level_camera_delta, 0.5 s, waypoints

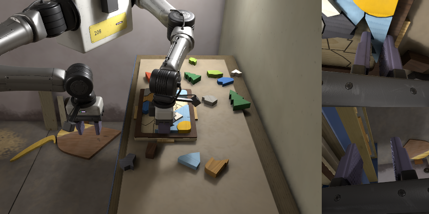R -220 569 635, 0 100 0, -100 0 1, 42. L 9 604 678, 0 100 0, -1 0 -100, 16. Base. Camera 653, 0 61 79, 100 0 0

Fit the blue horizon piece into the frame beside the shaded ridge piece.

R500500500 L500503498500500500515 B500500500
